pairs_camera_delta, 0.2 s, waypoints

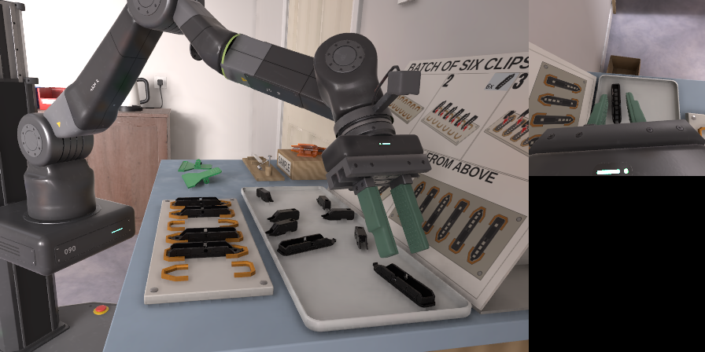R 147 71 399, 19 92 -35, -93 5 -37, 31. Camera 214, 4 -97 -24

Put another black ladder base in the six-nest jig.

position x=+4 y=+3 z=-1 rotation rx=-0.2 ry=+1.7 rz=+0.1
